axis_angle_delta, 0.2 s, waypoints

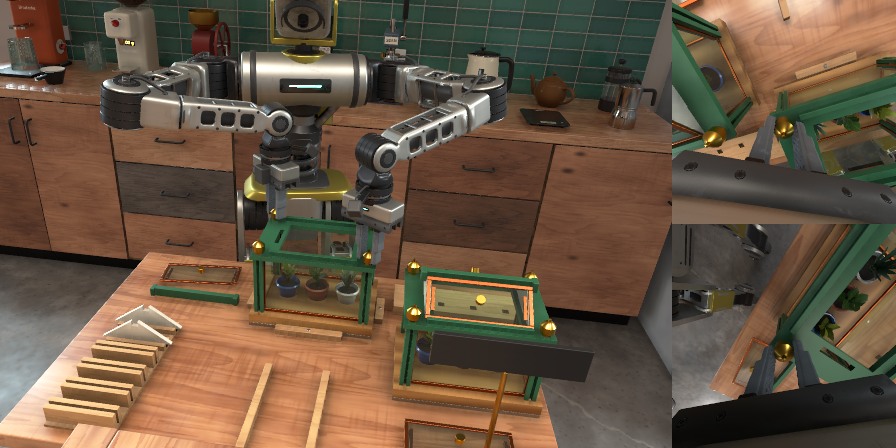R 262 -75 191, 0 0 -100, 85 53 0, 24. L 464 97 191, 1 0 -100, -73 -68 -1, 23. Base. Camera 1378 -117 735, -88 14 -46, 14 99 5

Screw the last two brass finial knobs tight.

right position: 0.0 0.0 0.1; rotation: 0.00 0.00 -1.00 27.8; gripper: 0.0
left position: 0.0 0.1 0.0; rotation: 0.01 0.02 -1.00 27.5; gripper: 0.0
base: 0.0 0.0 0.0
